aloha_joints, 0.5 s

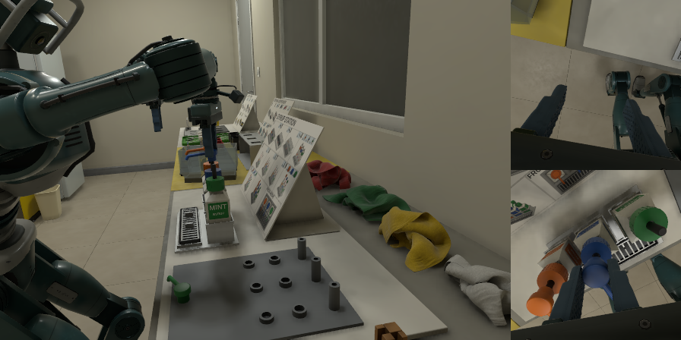R joints 105 24 -91 98 -77 92 -77, 436 -57 219, 2 0 -100, -49 -87 -1, 27. L joints 104 70 -79 124 -73 107 -134, 343 286 252, 1 0 -100, -18 -98 0, 65. Torso joints 319. Base. Camera 241 -903 392, 33 91 -26, 93 -36 -5
[1.810, 1.226, -1.381, 2.157, -1.268, 1.860, -2.334, 0.59, 1.825, 0.427, -1.594, 1.712, -1.343, 1.614, -1.336, 0.25, 0.319, 0.000, 0.000, 0.000]

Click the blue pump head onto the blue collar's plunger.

[1.808, 1.220, -1.383, 2.149, -1.269, 1.861, -2.337, 0.59, 1.790, 0.431, -1.617, 1.724, -1.374, 1.585, -1.333, 0.15, 0.319, 0.000, 0.000, 0.000]
